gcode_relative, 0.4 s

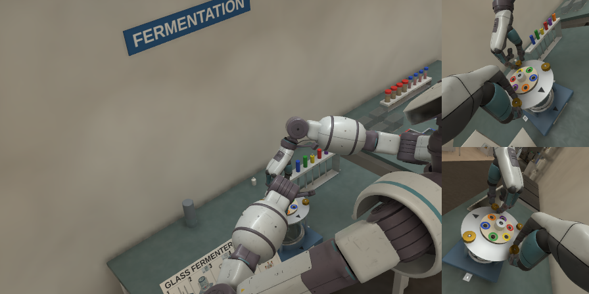R 677 -18 210, 0 0 -100, 5 100 0, 12, tips 21 36 153, 23 82 155, 9 54 93. L 560 104 210, 2 2 -100, -91 41 -1, 11, tips 22 -36 153, 23 -80 155, 8 -55 92. Base. Camera -386 929 1378, 70 -46 -55, -61 -78 -12

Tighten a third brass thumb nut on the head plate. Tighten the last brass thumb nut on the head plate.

T1 G91 G1 X-0.1 Y-0.7 Z-0.3 A-0.1 B0.1 C-34.2 S0.0
T1 M100 (thumb) 4.9 35.9 -16.5
T1 M100 (index) 7.1 -34.0 -16.8
T1 M100 (middle) 0.0 -0.4 -5.9
T2 G91 G1 X0.4 Y-1.6 Z0.5 A-0.2 B0.3 C-34.2 S0.0
T2 M100 (thumb) 3.7 -26.2 -11.2
T2 M100 (index) 5.2 25.0 -11.7
T2 M100 (middle) -0.1 0.1 -6.6
